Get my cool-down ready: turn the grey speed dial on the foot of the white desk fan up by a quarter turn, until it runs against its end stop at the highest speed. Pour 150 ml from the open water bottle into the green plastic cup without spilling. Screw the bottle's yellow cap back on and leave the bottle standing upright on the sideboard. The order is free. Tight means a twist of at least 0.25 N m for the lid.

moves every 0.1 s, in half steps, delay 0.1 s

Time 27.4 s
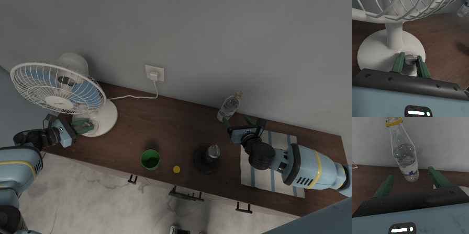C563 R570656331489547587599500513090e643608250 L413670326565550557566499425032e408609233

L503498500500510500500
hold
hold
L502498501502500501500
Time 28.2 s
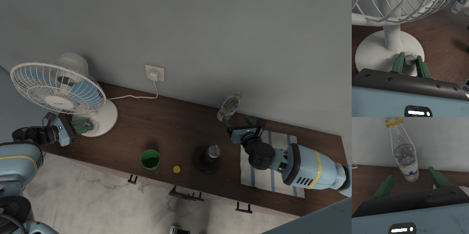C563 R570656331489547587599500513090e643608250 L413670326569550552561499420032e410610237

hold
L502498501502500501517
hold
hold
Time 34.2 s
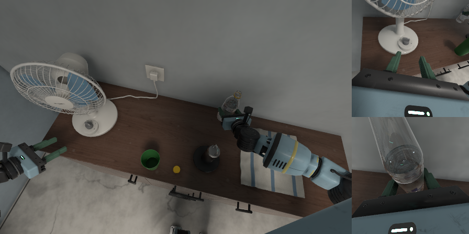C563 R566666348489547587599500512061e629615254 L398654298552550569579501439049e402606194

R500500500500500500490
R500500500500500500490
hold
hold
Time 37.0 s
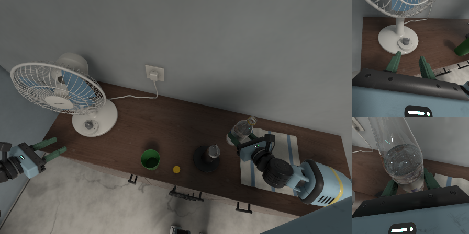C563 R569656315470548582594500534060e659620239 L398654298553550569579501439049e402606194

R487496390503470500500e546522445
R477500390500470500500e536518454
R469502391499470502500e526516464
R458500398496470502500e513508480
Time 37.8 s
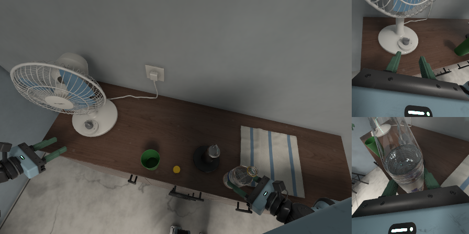C563 R558656268436551558570506571060e670627226 L398654298552550569579501439049e402606194

R427500440473476509500
R421500448471478510500
R419502454470478512500
R410502462471484510500e432504551
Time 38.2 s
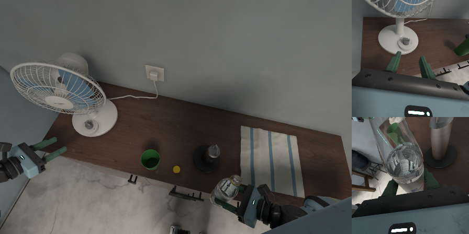C563 R545656256426556537557523579060e662626235 L398654298552550569579501439049e402606194

R404504470470492509500e415512553
R396504477467496507500
R394504485465498506500
R392504491465500506500
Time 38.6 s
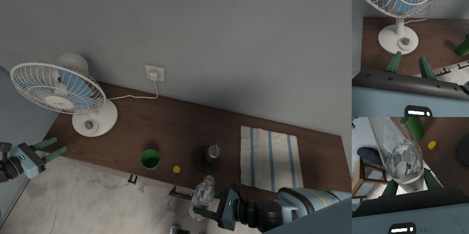C563 R522658248419557514546548575060e644628246 L398654298552550569579501439049e402606194

R393508494465502506500
R393510500465502506500
R396512502467502507500
R402514504468502508500
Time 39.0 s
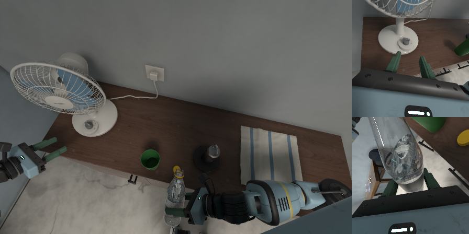C563 R499660246417556499545567559060e622632252 L398654298552550569579501439049e402606194

R414514506471500505500
R431514507476500504500
R445512508482502504500
R461510507486502502500
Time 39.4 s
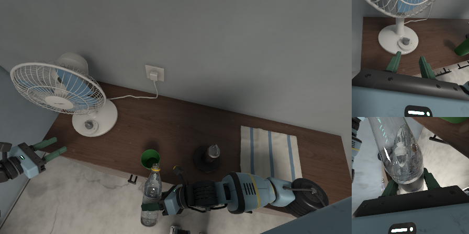C563 R480663247415552487542580543060e604636251 L398654298552550569579501439049e402606194

R475506506490500503500
R489504504
hold
hold
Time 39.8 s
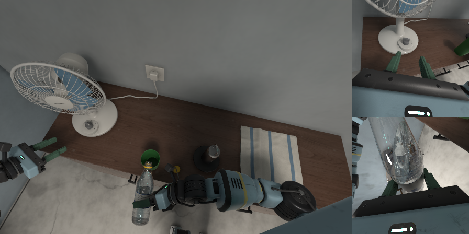C563 R473665248415549483541583537060e598638249 L398654298552550569579501439049e402606194

R500498500
hold
hold
hold
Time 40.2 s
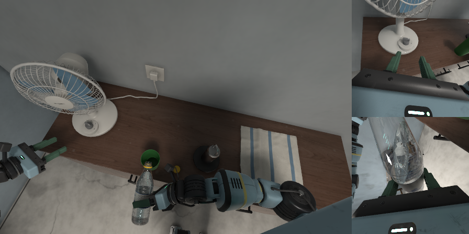C563 R473665248415549484541583537060e598638249 L398654298552550569579501439049e402606194

hold
hold
hold
hold
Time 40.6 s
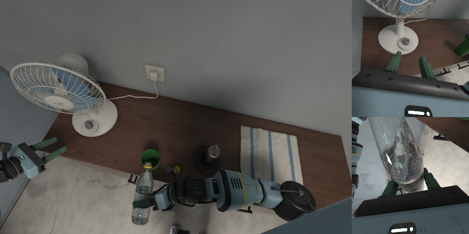C563 R473665248415549484541583537060e598638249 L398654298552550569579501439049e402606194

hold
hold
hold
hold
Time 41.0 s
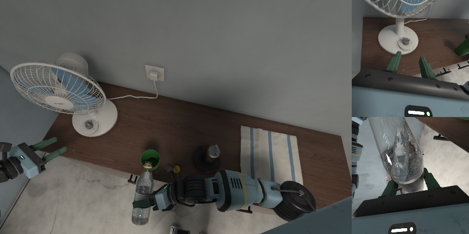C563 R473665248415549484541583537060e598638249 L398654298552550569579501439049e402606194

hold
hold
hold
hold
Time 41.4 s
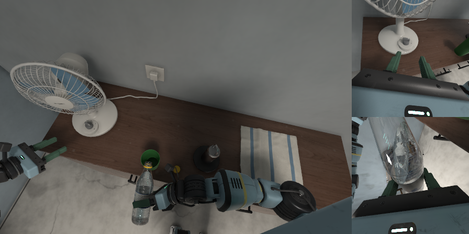C563 R473665248415549484541583537060e598638249 L398654298552550569579501439049e402606194

hold
hold
hold
hold
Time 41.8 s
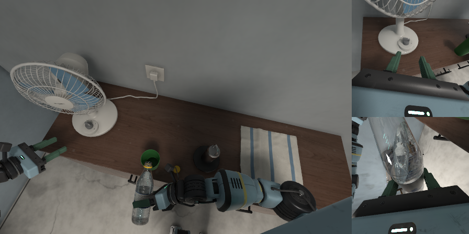C563 R473665248415549484541583537060e598638249 L398654298552550569579501439049e402606194

hold
hold
hold
hold
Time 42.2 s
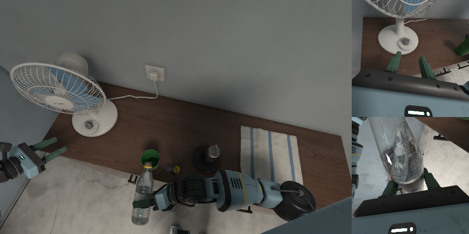C563 R473665248415549484541583537060e598638249 L398654298552550569579501439049e402606194

hold
hold
hold
hold
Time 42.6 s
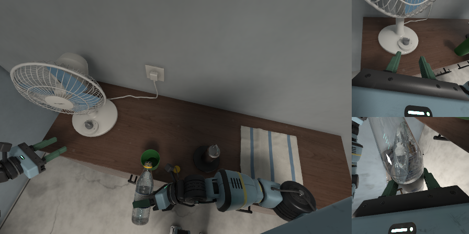C563 R473665248415549484541583537060e598638249 L398654298552550569579501439049e402606194

hold
hold
hold
hold
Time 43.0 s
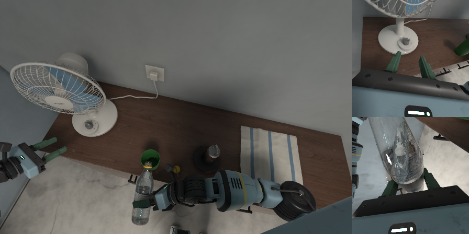C563 R473665248415549484541583537060e598638249 L398654298552550569579501439049e402606194

hold
hold
hold
hold
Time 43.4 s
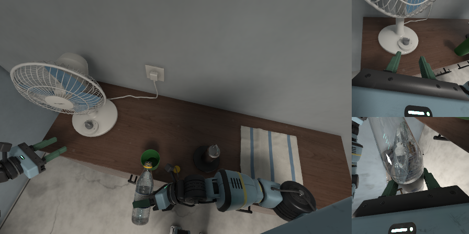C563 R473665248415549484541583537060e598638249 L398654298552550569579501439049e402606194

hold
hold
hold
hold
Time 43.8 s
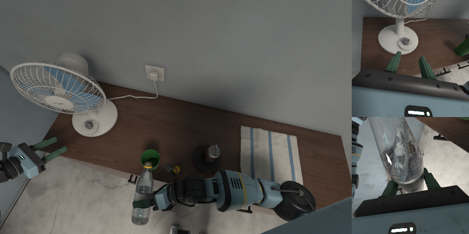C563 R473665248415549484541583537060e598638249 L398654298552550569579501439049e402606194

hold
hold
hold
hold
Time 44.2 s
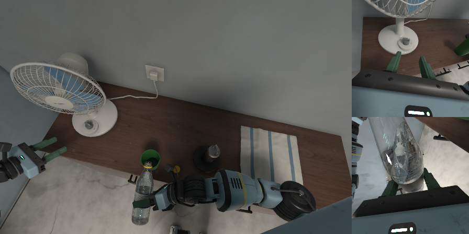C563 R473665248415549484541583537060e598638249 L398654298552550569579501439049e402606194

hold
hold
hold
hold
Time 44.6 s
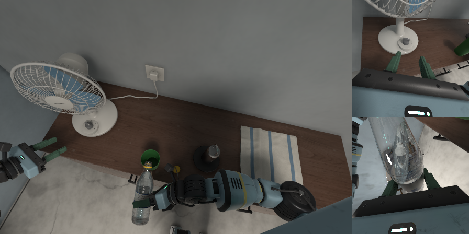C563 R473665248415549484541583537060e598638249 L398654298552550569579501439049e402606194

hold
hold
hold
hold
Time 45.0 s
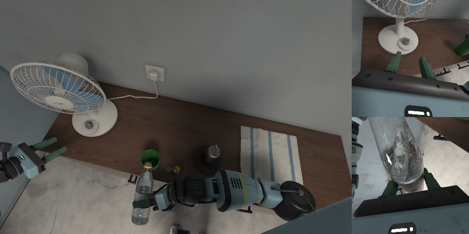C563 R473665248415549484541583537060e598638249 L398654298552550569579501439049e402606194

hold
hold
hold
hold
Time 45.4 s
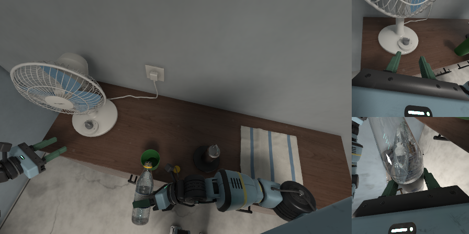C563 R473665248415549484541583537060e598638249 L398654298552550569579501439049e402606194

hold
hold
hold
hold
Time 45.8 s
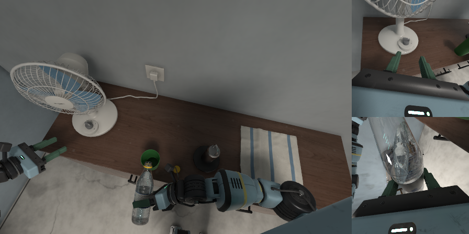C563 R473665248415549484541583537060e598638249 L398654298552550569579501439049e402606194

hold
hold
hold
hold
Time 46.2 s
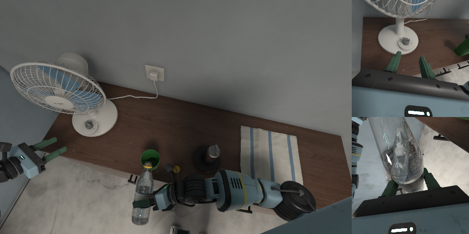C563 R473665248415549484541583537060e598638249 L398654298552550569579501439049e402606194

hold
hold
hold
hold
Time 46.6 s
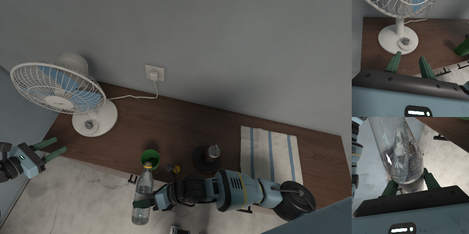C563 R473665248415549484541583537060e598638249 L398654298552550569579501439049e402606194

hold
hold
hold
hold
